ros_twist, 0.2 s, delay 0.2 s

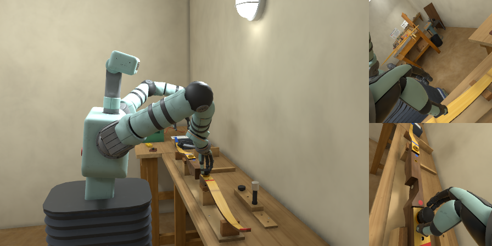R 413 -40 139, 1 0 -100, 63 77 0, 41, tips 12 12 105, 18 66 106, 4 66 105. L 409 475 218, 1 0 -100, 100 -1 1, 58, tips 13 -4 105, 17 -74 105, 3 -75 106. Base. Camera 82 -1309 583, 19 97 -18, 98 -19 -1

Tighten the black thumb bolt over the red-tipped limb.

right_twist: {linear: {x: 0.000, y: 0.000, z: 0.000}, angular: {x: -0.02, y: 0.04, z: -0.02}}
right_gripper: {position: 0.034}
right_thumb: {thumb_x: 0.004, thumb_y: 0.024, thumb_z: 0.000}
right_index: {index_x: 0.000, index_y: -0.023, index_z: 0.000}
right_middle: {middle_x: 0.000, middle_y: -0.020, middle_z: 0.000}
left_twist: {linear: {x: 0.000, y: 0.000, z: 0.000}, angular: {x: 0.00, y: 0.00, z: 0.00}}
left_gripper: {position: 0.058}
left_thumb: {thumb_x: 0.000, thumb_y: 0.000, thumb_z: 0.000}
left_index: {index_x: 0.000, index_y: 0.000, index_z: 0.000}
left_middle: {middle_x: 0.000, middle_y: 0.000, middle_z: 0.000}
cmd_vel: {linear: {x: 0.000, y: 0.000}, angular: {z: 0.00}}
